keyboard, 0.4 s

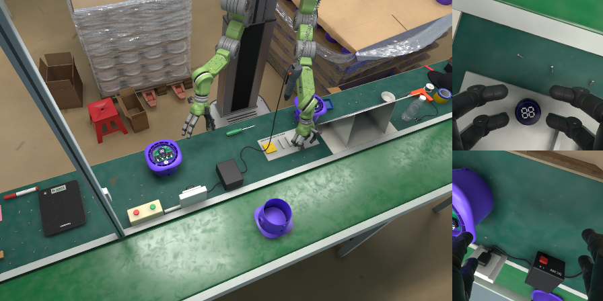R -30 1265 917, -3 89 -45, 75 32 58, 126, tips 18 -74 147, 18 74 147, -18 74 147, -18 -74 147. L 498 1367 933, 18 96 -23, -78 0 -63, 43, tips 18 31 132, 18 -29 130, -18 -29 131, -18 30 132. Base. Camera 1400, 6 84 54, 100 -8 0

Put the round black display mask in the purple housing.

L> f18 s1 l1 z5 thumb 0 1 -2 index 0 -5 1 middle 0 -5 0 ring 0 4 0
